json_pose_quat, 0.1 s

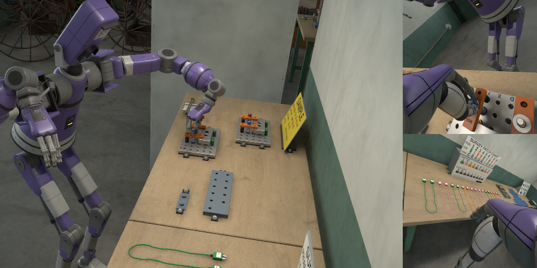R 375 -406 319, 0 0 -100, 92 -38 0, 96, tips 15 -12 123, 21 106 124, 4 106 125, -13 107 122. L 465 341 88, 1 0 -100, 40 91 0, 9, tips 17 -35 124, 24 -58 125, 6 -59 125, -10 -43 56. Base. Camera 1193 -1091 954, -38 79 -48, 88 47 7
{"right": {"position": [0.375, -0.406, 0.319], "rotation": [0.000, -0.831, -0.556, -0.002], "gripper": 0.096, "thumb": [0.015, -0.012, 0.123], "index": [0.021, 0.106, 0.124], "middle": [0.004, 0.106, 0.125], "ring": [-0.013, 0.107, 0.122]}, "left": {"position": [0.465, 0.341, 0.088], "rotation": [0.004, 0.207, 0.978, 0.001], "gripper": 0.009, "thumb": [0.017, -0.035, 0.124], "index": [0.024, -0.058, 0.125], "middle": [0.006, -0.059, 0.125], "ring": [-0.010, -0.043, 0.056]}, "base": [0.000, 0.000, 0.000]}

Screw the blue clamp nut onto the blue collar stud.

{"right": {"position": [0.375, -0.406, 0.318], "rotation": [0.001, -0.831, -0.556, -0.002]}, "left": {"position": [0.467, 0.339, 0.088], "rotation": [0.000, 0.417, 0.909, 0.000], "gripper": 0.000, "thumb": [0.014, -0.054, 0.116], "index": [0.022, -0.050, 0.122], "middle": [0.005, -0.050, 0.121]}}
